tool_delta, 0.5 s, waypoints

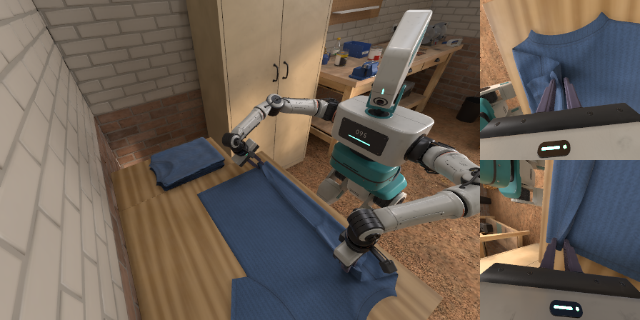R 66 711 835, 49 81 31, -69 58 -43, 18. L 317 714 325, 15 99 9, -84 17 -52, 22. Base. Camera 743, -3 63 78, 100 5 0

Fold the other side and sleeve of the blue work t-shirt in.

R500516493494500500500 L499508491495500500504 B500500500
